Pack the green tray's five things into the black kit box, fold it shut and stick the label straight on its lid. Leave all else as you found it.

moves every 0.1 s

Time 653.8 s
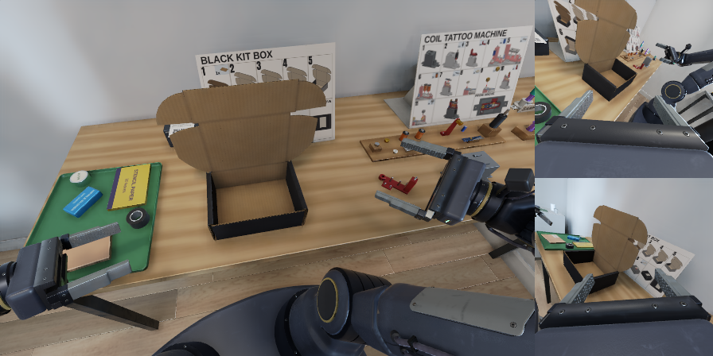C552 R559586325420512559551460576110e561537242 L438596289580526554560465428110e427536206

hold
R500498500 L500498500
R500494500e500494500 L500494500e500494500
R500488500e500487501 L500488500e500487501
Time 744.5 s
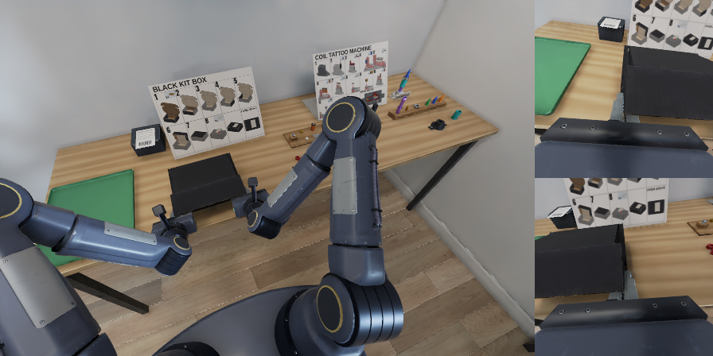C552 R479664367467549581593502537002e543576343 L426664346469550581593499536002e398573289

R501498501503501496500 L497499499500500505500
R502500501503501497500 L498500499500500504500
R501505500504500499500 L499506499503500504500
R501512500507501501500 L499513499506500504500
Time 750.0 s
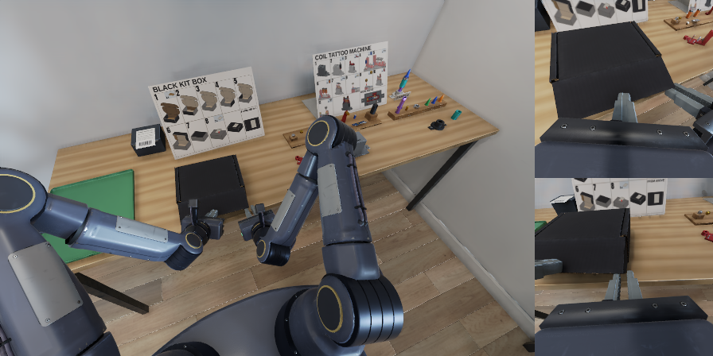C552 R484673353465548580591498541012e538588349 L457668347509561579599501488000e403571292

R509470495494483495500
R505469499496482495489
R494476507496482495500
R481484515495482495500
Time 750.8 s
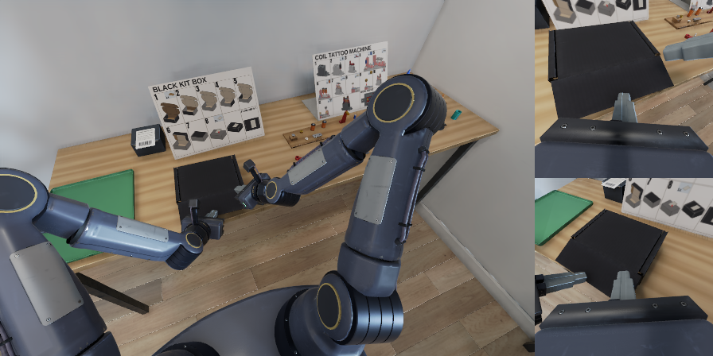C552 R473657363440565547558495581000e555556328 L456669347509562578599501488000e402572292

R464496523496481495500
R460502522496481496500
R457507522495482496500
R458510520495484495500
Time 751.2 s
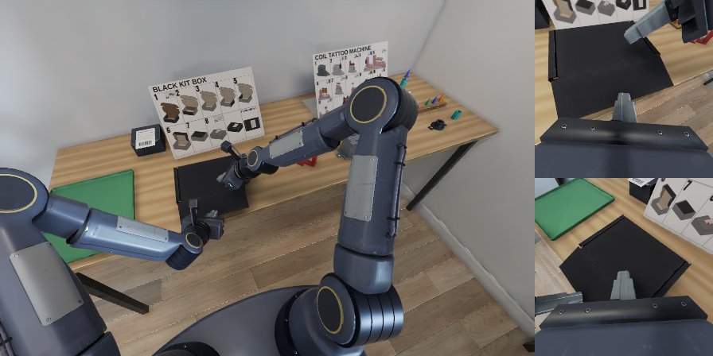C552 R457657373435572525534498594000e546561334 L456669347509562578599501488000e402572292

R470512513497489497500
R485514506499494499500e490520514
R497515502e498517511
R499514499e499513508
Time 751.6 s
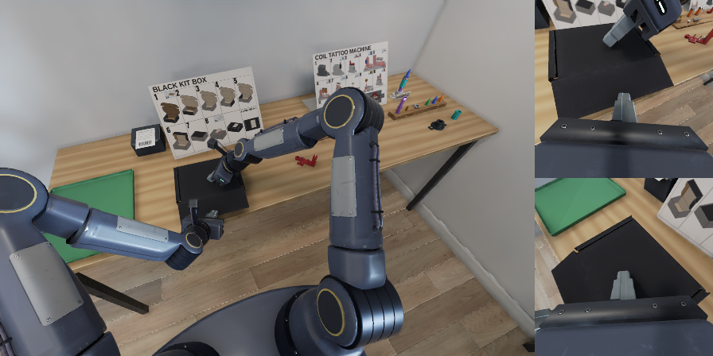C552 R449663377435574516523500597000e539569340 L456669346509562578599501488000e403572292

R500508499e499507505
Re499504502
hold
hold
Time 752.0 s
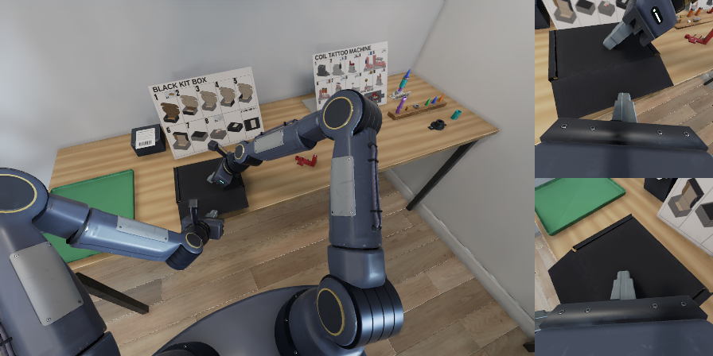C552 R448664378434574516524500597000e540570341 L456669347509562578599501488000e402572292

L500506504500504500500
L499513509500507500500
L498516512500505500500
L496517514
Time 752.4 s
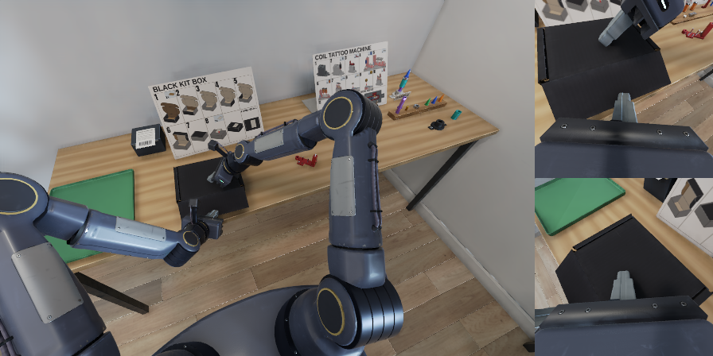C552 R448664378434574516524499597000e540570341 L456673349514562577598500481000e400576293

L496516515
L495514516
L494511517e501510506
L494509520
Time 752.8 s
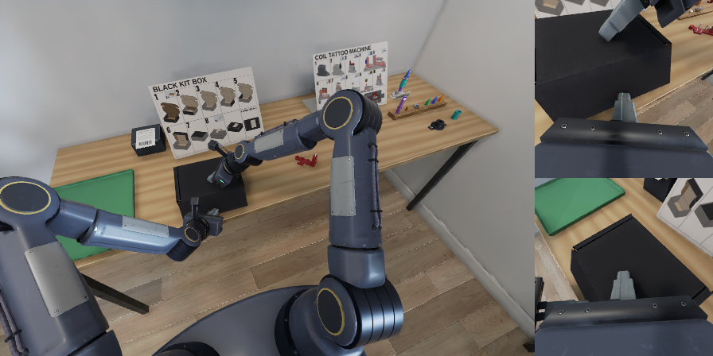C552 R448664378434574517524499597000e540570341 L454679355515562577598500481000e399581296

L494506520
L495504517
L495502515
L495501515
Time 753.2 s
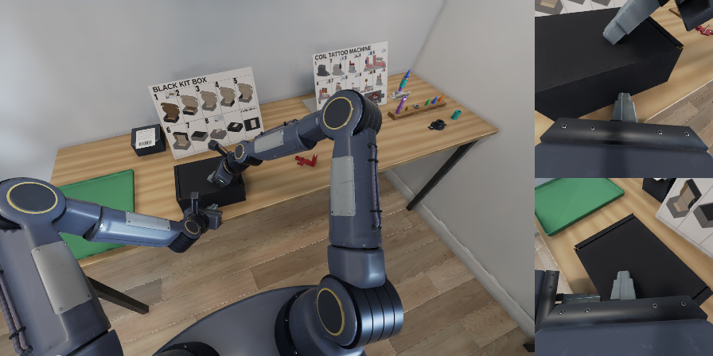C552 R448664378434573517524499597000e540570341 L453681361515562577598500481000e399583297

R501504495 L496499511
hold
hold
L502494491
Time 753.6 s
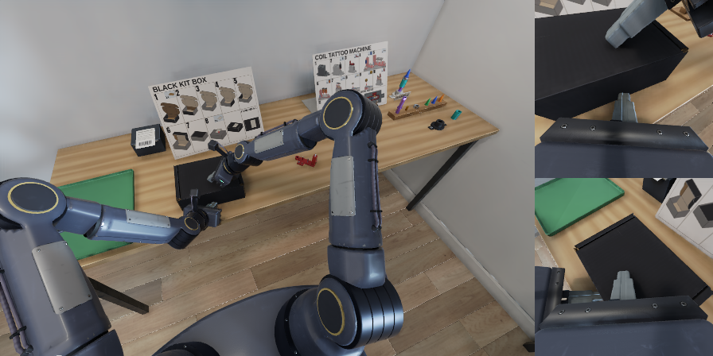C552 R448664378434573517524499597000e540570341 L452682363515563577598500481000e399583297

L506488479501500501522
L507482470502501502500
R501503496 L504477471504503505500
R501494496 L492471481506506510500e503471484
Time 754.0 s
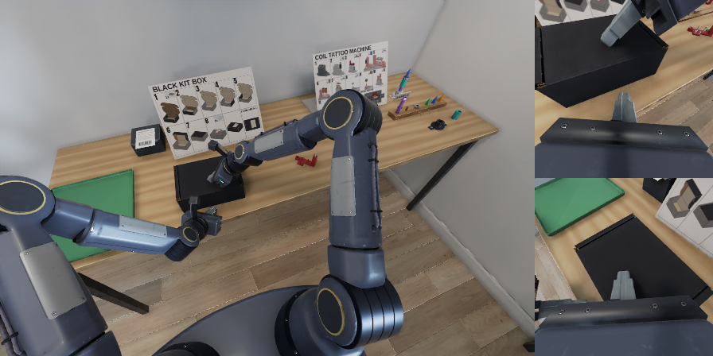C552 R448664378434573517524499597000e540570340 L454675352514561578598504479000e399578293

R501484497499499499500 L481465493507508513500e502464477
R503478504500497500500 L471464505507509515500
R505480511500495500500 L464466512506509516500
R507484518500493501500 L460471519505509516500
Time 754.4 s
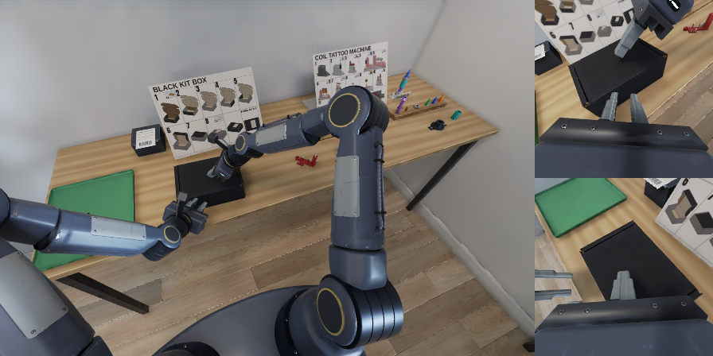C552 R450658380434574514520500598000e542567339 L443661353512556582591527469022e399563282

R508485522500491502500e516517509 L458476522504508515500
R510488524500489502500 L456482525504507516500
R510488525500489501500 L456485527503507516500
R509487524500489501500 L456489529503507516500
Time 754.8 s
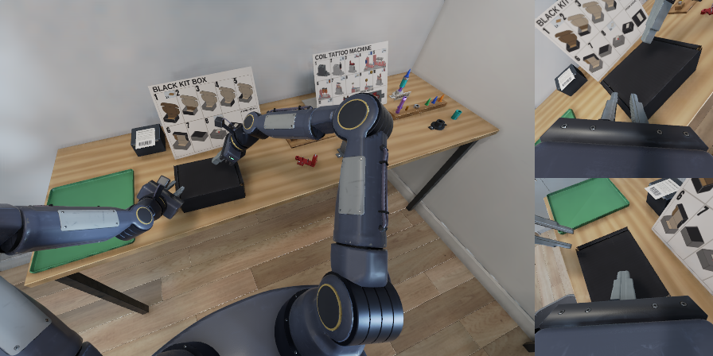C552 R453652390431573504505500600000e547574342 L425652364509554584578549461022e396558273

R509486524500489502500 L454492531503507517500
R510488523500489502500 L457495531503506516500
R509488522500490502500 L457496533503506517500
R506492514500494501500 L458498533502506518500
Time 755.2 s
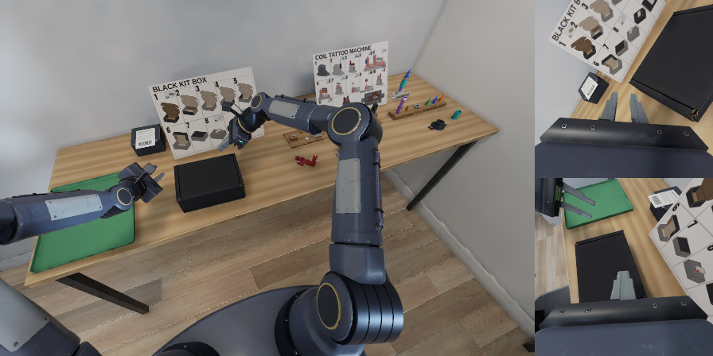C552 R457647400430571493490500599000e546582346 L406650378504552586560567456022e392563274

L458499534502505518500e496518516
L461499534503504518500e498520518
L464500533503504518500e498523519
L468502531503504518500e500523520
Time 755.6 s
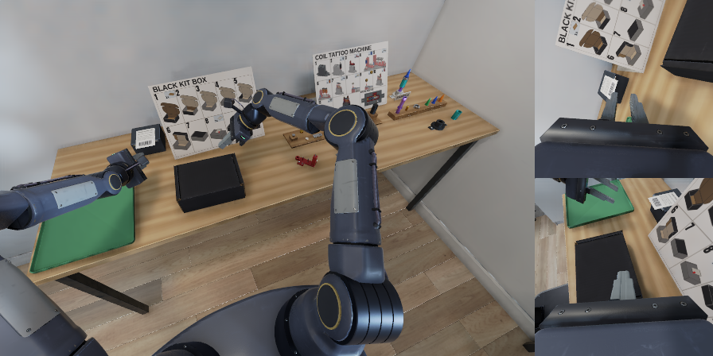C552 R458646401430571491488500599000e545583346 L389650392497549587537582455022e391571281

L471502531503503518500
L475507532503503516500
L479511531503502512500
L487509519502501507500
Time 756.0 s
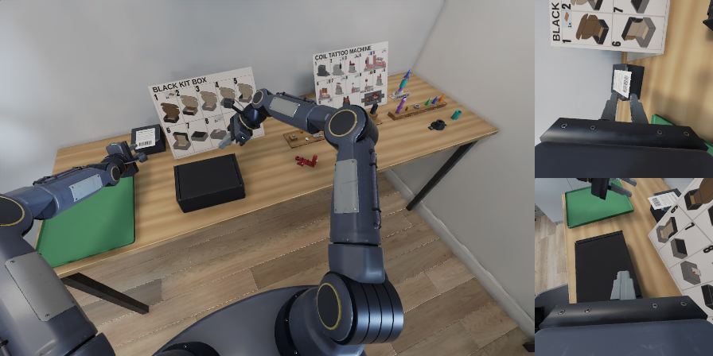C552 R458647401430571491488500599000e545583346 L377654406490545589515589457022e390583289

hold
hold
L502499499
hold
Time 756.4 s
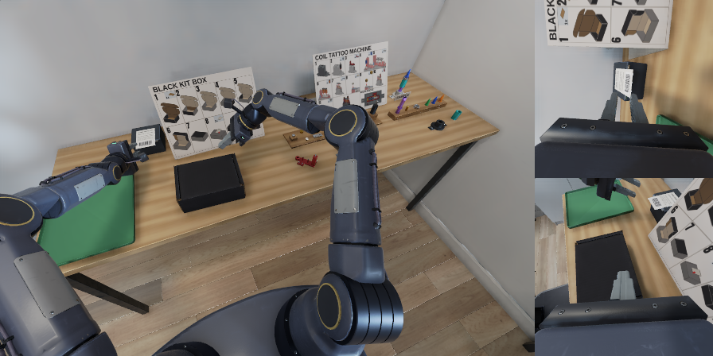C552 R458646401430571491488500599000e545583346 L376655408489543589512590458022e390586290

hold
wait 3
L502498499
hold
hold
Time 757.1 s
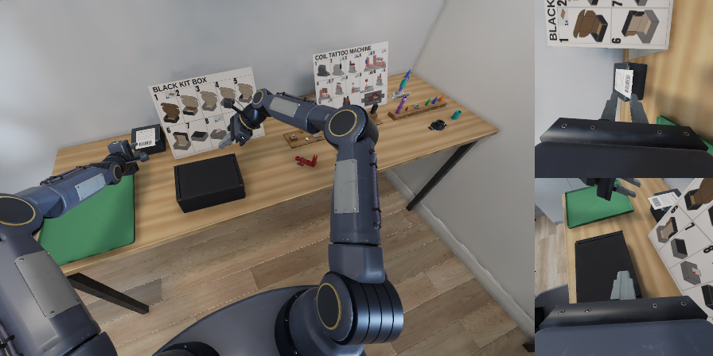C552 R458646401430571491488500599000e545583346 L377655408489543589513590458022e391585290

hold
L500508507505500502500
L500517515509500503500
L500522518511500503500
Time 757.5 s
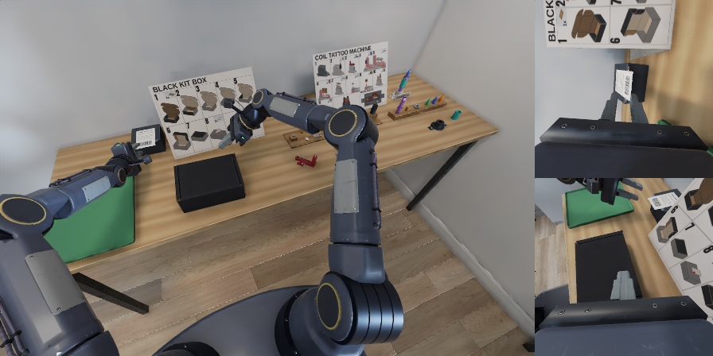C552 R458646401430571491488500599000e545583346 L377658411489538592510592463022e391591293

L499518517511500503500
L499515516509500503500
L499510515507501502500
L500505514
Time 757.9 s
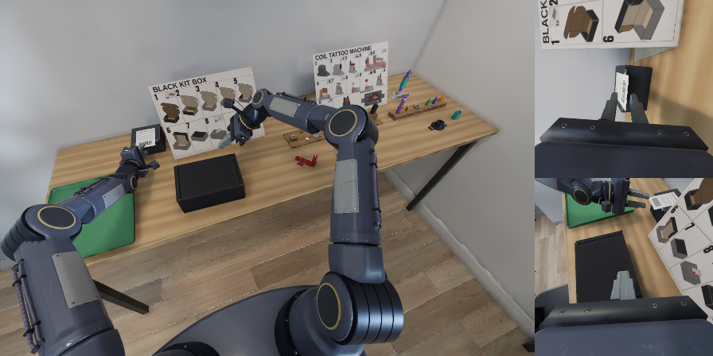C552 R458646401430571491488500599000e545583346 L376665419488525596507597476022e392607297

L499503512
L500500513
L499501511
L499499506
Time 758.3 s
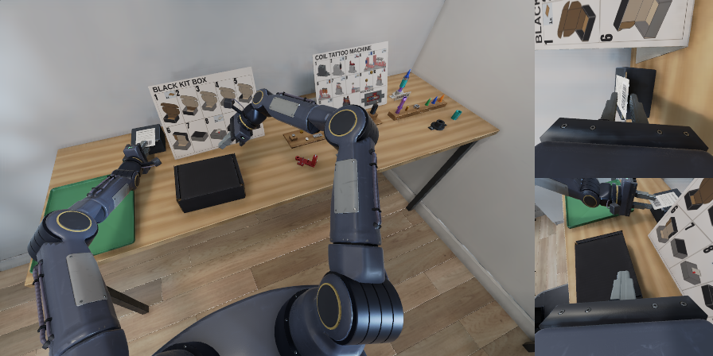C552 R458646401430571491488500599000e545583346 L375666425488524596507597476022e395615300

hold
hold
L502499498500499501478
hold
